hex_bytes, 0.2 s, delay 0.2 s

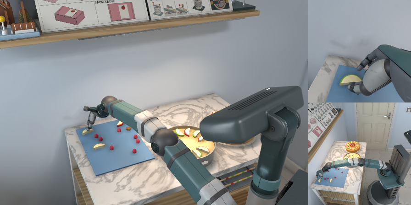R -306 845 1246, -45 89 -7, -16 -1 99, 21, tips 15 22 124, 15 72 125, 7 43 74. Base. Camera 894, 1 50 87, 100 -1 0

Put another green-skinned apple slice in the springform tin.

7D680285F800800800C84800800800800800800800800800800800800
